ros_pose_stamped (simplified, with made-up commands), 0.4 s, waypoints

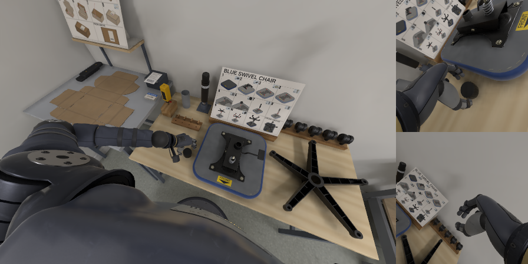R 510 -385 533, 32 11 -94, 88 32 34, 17, tips 15 31 124, 23 62 125, 6 63 125, -10 40 66, -21 39 60. L 389 194 64, 0 0 -100, -81 59 0, 64, tips 15 -7 124, 24 -86 125, 6 -86 125, -10 -40 66, -21 -39 60. Base. Head 21 57. Camera 116 25 727, 51 20 -84, 36 -93 0
right_pose: {position: {x: 0.5099, y: -0.3848, z: 0.5329}, orientation: {x: 0.566, y: 0.806, z: 0.142, w: 0.101}}
right_gripper: {position: 0.0166}
right_thumb: {thumb_x: 0.0149, thumb_y: 0.0311, thumb_z: 0.1242}
right_index: {index_x: 0.0234, index_y: 0.0623, index_z: 0.1251}
right_middle: {middle_x: 0.0064, middle_y: 0.0630, middle_z: 0.1253}
right_ring: {ring_x: -0.0098, ring_y: 0.0401, ring_z: 0.0662}
right_little: {little_x: -0.0215, little_y: 0.0391, little_z: 0.0597}
left_pose: {position: {x: 0.3895, y: 0.1940, z: 0.0638}, orientation: {x: 0.452, y: -0.892, z: 0.003, w: 0.000}}
left_gripper: {position: 0.0637}
left_thumb: {thumb_x: 0.0150, thumb_y: -0.0074, thumb_z: 0.1243}
left_index: {index_x: 0.0239, index_y: -0.0860, index_z: 0.1255}
left_middle: {middle_x: 0.0061, middle_y: -0.0862, middle_z: 0.1255}
left_ring: {ring_x: -0.0100, ring_y: -0.0404, ring_z: 0.0662}
left_little: {little_x: -0.0214, little_y: -0.0389, little_z: 0.0596}
base: {forward: 0.0000, left: 0.0000, turn_left: 0.000}
head: {pan: 0.365, tilt: 0.990}

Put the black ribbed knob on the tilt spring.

right_pose: {position: {x: 0.5098, y: -0.3848, z: 0.5329}, orientation: {x: 0.566, y: 0.806, z: 0.141, w: 0.100}}
right_gripper: {position: 0.0168}
right_thumb: {thumb_x: 0.0149, thumb_y: 0.0308, thumb_z: 0.1243}
right_index: {index_x: 0.0234, index_y: 0.0621, index_z: 0.1251}
right_middle: {middle_x: 0.0064, middle_y: 0.0626, middle_z: 0.1253}
right_ring: {ring_x: -0.0098, ring_y: 0.0400, ring_z: 0.0662}
right_little: {little_x: -0.0213, little_y: 0.0391, little_z: 0.0598}
left_pose: {position: {x: 0.3933, y: 0.1956, z: 0.0270}, orientation: {x: 0.456, y: -0.890, z: -0.002, w: -0.001}}
left_gripper: {position: 0.0636}
left_thumb: {thumb_x: 0.0150, thumb_y: -0.0071, thumb_z: 0.1242}
left_index: {index_x: 0.0239, index_y: -0.0858, index_z: 0.1253}
left_middle: {middle_x: 0.0061, middle_y: -0.0864, middle_z: 0.1255}
left_ring: {ring_x: -0.0101, ring_y: -0.0402, ring_z: 0.0660}
left_little: {little_x: -0.0212, little_y: -0.0389, little_z: 0.0595}
head: {pan: 0.362, tilt: 0.989}
